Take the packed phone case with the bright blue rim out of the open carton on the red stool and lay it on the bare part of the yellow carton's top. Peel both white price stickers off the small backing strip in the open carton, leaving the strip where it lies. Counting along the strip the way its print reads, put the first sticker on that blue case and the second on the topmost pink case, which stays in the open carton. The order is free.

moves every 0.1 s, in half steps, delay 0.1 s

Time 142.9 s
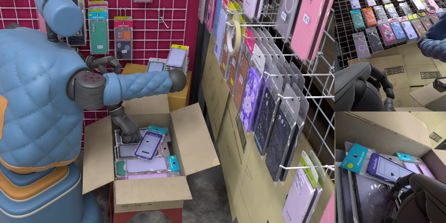C537 R473783570494600505579507440023t518519607i526572607m506544571r487540563e515698560 L457739627573558463437578497000t517461607i524450609m506456571r487460563e334750656

R493502502i500505502m500500503
Rt500499499i500502502
Rt500501499i500500503m500500501
Rt500502499i500498503
Rt500503499i500496503
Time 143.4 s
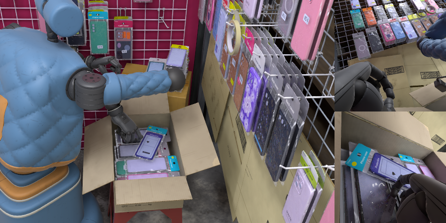C537 R472783570495600505581507441028t517516608i527578608m506544574r487540566e514698561 L457739627573558463437578497000t517461607i524450609m506456571r487460563e334750656

Rt500503499i499495502
R498504501t500503499i499495501
Rt500503500i500496501
Rt500503500i500496501
Rt500503500
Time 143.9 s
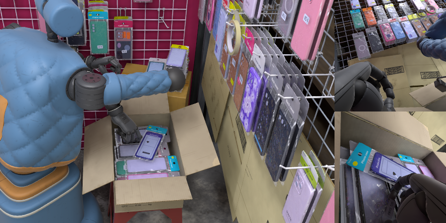C537 R472783570495600504581507441022t517520606i526572610m506544575r487540566e514698561 L457739627573558463437578497000t517461607i524450609m506456571r487460563e334750656

Ri500498501
hold
Rt500500501
Rt500500502
Ri500499500
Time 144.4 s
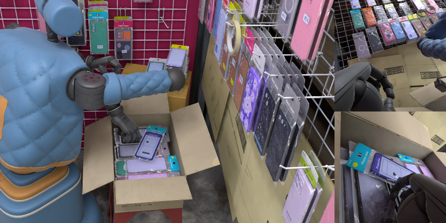C537 R472783570495600504581507441017t517523606i526570609m506544575r487540566e514698561 L457739627573558463437578497000t517461607i524450609m506456571r487460563e334750656

hold
Rt500499501
Ri500501501
hold
hold
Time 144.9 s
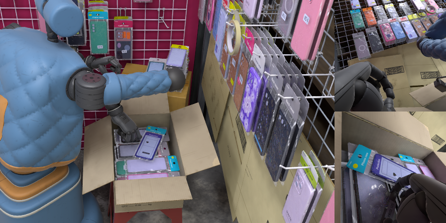C537 R472783570495600505581507441017t518523608i526569608m506544575r487540566e514698561 L457739627573558463437578497000t517461607i524450609m506456571r487460563e334750656

Ri500502502
Rt499498501
hold
Ri500503502
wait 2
Ri500504502
hold
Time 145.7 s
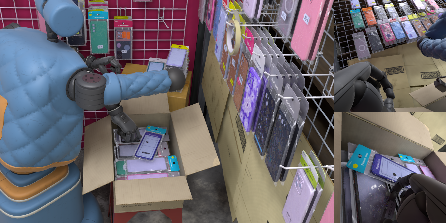C537 R472783570495600505581507441018t517522608i526569609m506544575r487540566e514698561 L457739627573558463437578497000t517461607i524450609m506456571r487460563e334750656

hold
Rt500499501
Ri500504502
hold
Rt501499500
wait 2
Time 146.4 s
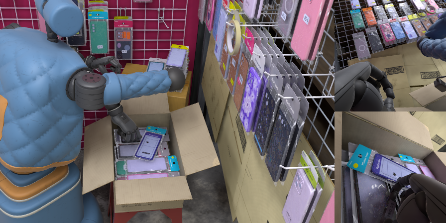C537 R472783570495600505581507441018t517522608i526570609m506544575r487540566e514698561 L457739627573558463437578497000t517461607i524450609m506456571r487460563e334750656

Ri500504502
hold
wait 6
Rt500498501
hold
hold
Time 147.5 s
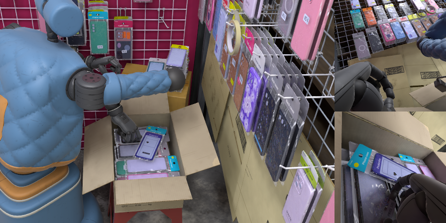C537 R472783570495600505581507441019t518522607i526571609m506544575r487540566e514698561 L457739627573558463437578497000t517461607i524450609m506456571r487460563e334750656

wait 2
Rt499499501
Ri500503502
Rt499500501
hold
Rt500500501
hold
Ri500502503
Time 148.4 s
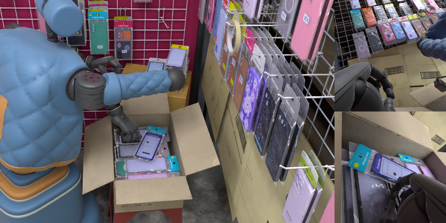C537 R472783570495600505581507441019t517522608i526571609m506544575r487540566e514698561 L457739627573558463437578497000t517461607i524450609m506456571r487460563e334750656

hold
Ri500502502
hold
hold
Ri500502501
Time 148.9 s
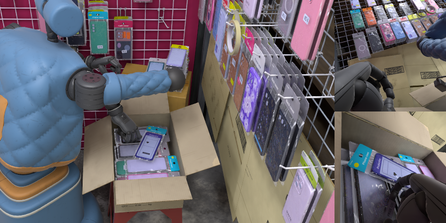C537 R472783570495600505581507441019t517522608i526571610m506544575r487540566e514698561 L457739627573558463437578497000t517461607i524450609m506456571r487460563e334750656

hold
Ri500501501
hold
Rt501500500
hold
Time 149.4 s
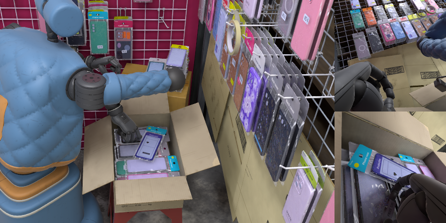C537 R472783570495600505581507441019t517522608i526570609m506544575r487540566e514698561 L457739627573558463437578497000t517461607i524450609m506456571r487460563e334750656

hold
hold
hold
hold
Rt500499500
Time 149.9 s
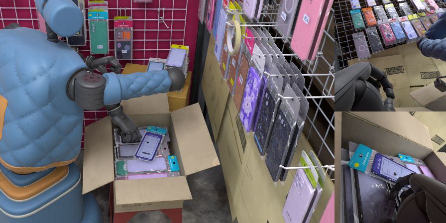C537 R472783570495600505581507441018t518522607i526570609m506544575r487540566e514698561 L457739627573558463437578497000t517461607i524450609m506456571r487460563e334750656

hold
hold
Ri500501501
hold
hold
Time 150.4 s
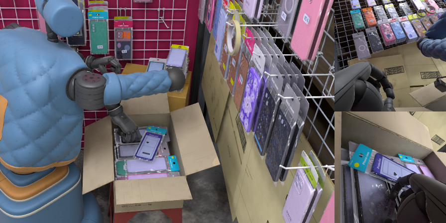C537 R472783570495600505581507441019t518522607i526570609m506544575r487540566e514698561 L457739627573558463437578497000t517461607i524450609m506456571r487460563e334750656

hold
hold
Rt499500500
hold
hold
hold
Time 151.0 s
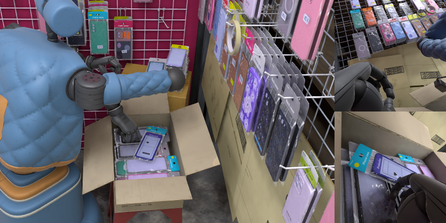C537 R472783570495600505581507441019t517522607i526570609m506544575r487540566e514698561 L457739627573558463437578497000t517461607i524450609m506456571r487460563e334750656

hold
hold
Rt501501501
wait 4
Rt500499500i500501502
hold
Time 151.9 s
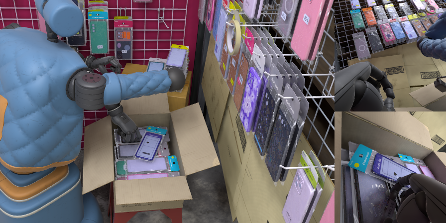C537 R472783570495600505581507441018t517523607i526570609m506544575r487540566e514698561 L457739627573558463437578497000t517461607i524450609m506456571r487460563e334750656

hold
hold
Ri500502502
hold
hold
